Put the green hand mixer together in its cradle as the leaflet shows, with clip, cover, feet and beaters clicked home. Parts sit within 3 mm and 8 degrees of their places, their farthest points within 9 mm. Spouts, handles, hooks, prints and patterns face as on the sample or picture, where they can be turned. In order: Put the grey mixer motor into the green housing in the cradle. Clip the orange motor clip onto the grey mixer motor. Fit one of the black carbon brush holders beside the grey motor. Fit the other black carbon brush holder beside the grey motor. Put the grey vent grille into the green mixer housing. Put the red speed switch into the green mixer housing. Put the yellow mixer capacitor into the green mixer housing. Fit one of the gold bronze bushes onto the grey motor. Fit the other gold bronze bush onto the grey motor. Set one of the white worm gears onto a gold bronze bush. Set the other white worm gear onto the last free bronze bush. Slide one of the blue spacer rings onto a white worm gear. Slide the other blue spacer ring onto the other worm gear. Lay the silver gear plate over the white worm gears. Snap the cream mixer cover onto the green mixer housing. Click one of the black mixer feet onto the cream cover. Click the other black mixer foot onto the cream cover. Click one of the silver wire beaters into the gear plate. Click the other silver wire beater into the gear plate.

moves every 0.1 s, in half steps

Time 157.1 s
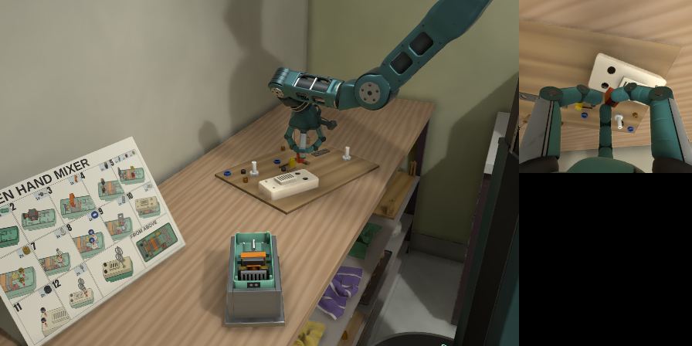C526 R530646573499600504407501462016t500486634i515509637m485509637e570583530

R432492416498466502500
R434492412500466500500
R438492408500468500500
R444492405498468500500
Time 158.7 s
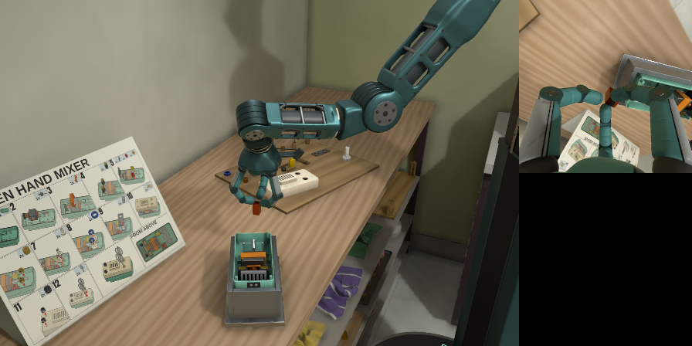C526 R498639489495600501476500403016t500486634i515509637m485509637e561580488

R509492391500468500500
R515494393500470500500
R518498401500472502500
R514508433498480502500
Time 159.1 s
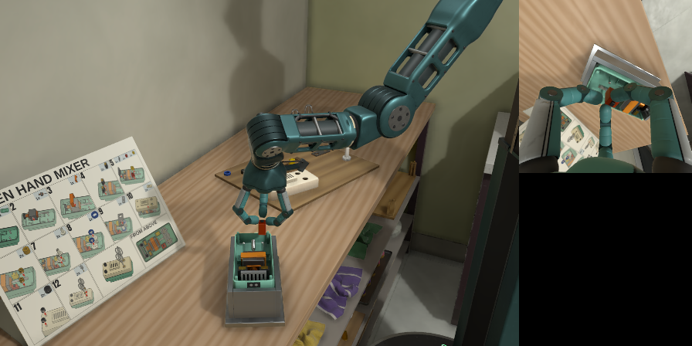C526 R501638467494600501498501400016t500486634i515509637m485509637e563579478

R506516470498490500500
R502520494
R498518500
R498510502
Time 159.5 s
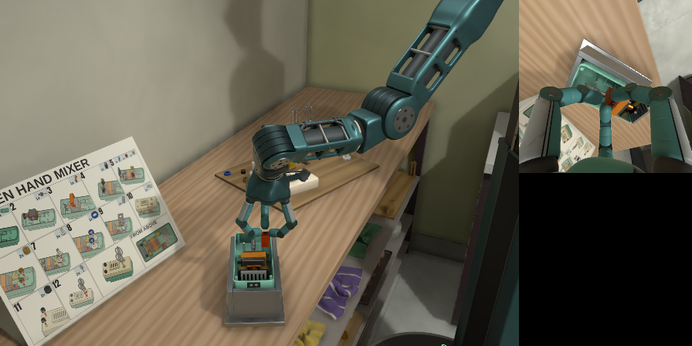C526 R502641463494600500503500400016t500486634i515509637m485509637e564579476

hold
hold
hold
R502508502
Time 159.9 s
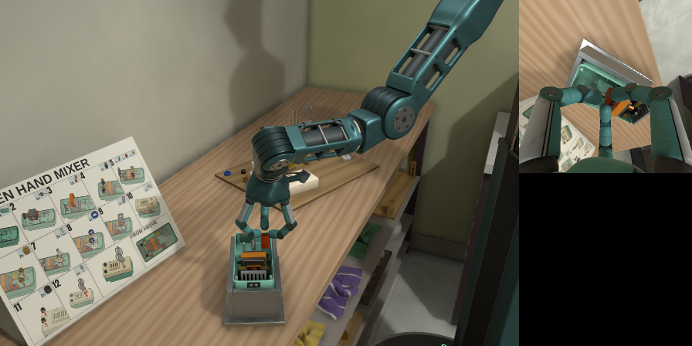C526 R502642463494600500503500400016t500486634i515509637m485509637e564579476

R502516502
R502520500
R500520500
R500522500500498500500
